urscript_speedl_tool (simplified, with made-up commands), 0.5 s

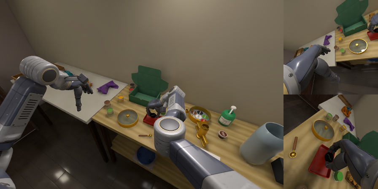R 74 597 527, 1 100 0, -86 1 50, 33, tips 15 21 124, 24 69 126, 6 69 125, -10 43 56, -22 42 51. L -263 372 422, 0 100 0, -9 0 -100, 96, tips 15 12 123, 21 -106 124, 4 -106 125, -13 -107 122, -28 -104 102. Base. Camera 1387, 0 63 78, 100 0 0

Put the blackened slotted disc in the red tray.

right: speedl(in_tool([0.000, 0.000, 0.018, 0.00, 0.00, 0.00]), a=5)
right: rq_move(206)
right: set_thumb([0.000, -0.011, 0.002])
right: set_index([0.001, 0.007, 0.001])
right: set_middle([0.000, 0.005, 0.002])
right: set_ring([0.000, -0.002, 0.004])
right: set_little([0.001, -0.002, 0.004])
left: speedl(in_tool([0.000, 0.000, 0.000, 0.00, 0.00, 0.00]), a=5)
left: rq_move(0)
left: set_thumb([0.000, 0.000, 0.000])
left: set_index([0.000, 0.000, 0.000])
left: set_middle([0.000, 0.000, 0.000])
left: set_ring([0.000, 0.000, 0.000])
left: set_little([0.000, 0.000, 0.000])
set_base([0.000, 0.000, 0.000])
